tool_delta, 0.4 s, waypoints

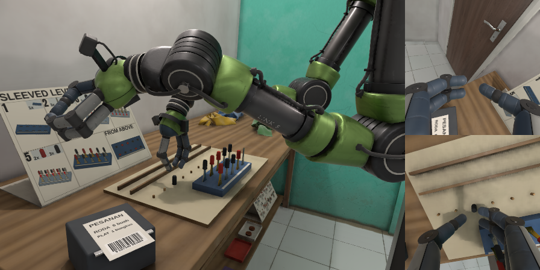R -70 291 733, 0 100 0, 59 0 81, 20, tips 0 -19 146, 12 18 147, -12 18 146. L -229 102 421, -84 51 -20, -39 -32 86, 20, tips 0 19 130, 12 -18 131, -12 -18 130. Base. Camera 364, 1 27 96, 100 -4 0

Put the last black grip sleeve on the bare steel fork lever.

R501501537500500500500t500499500i500501500m500500500 L500500500500500500501t500500500i500500500m500500500 B500500500
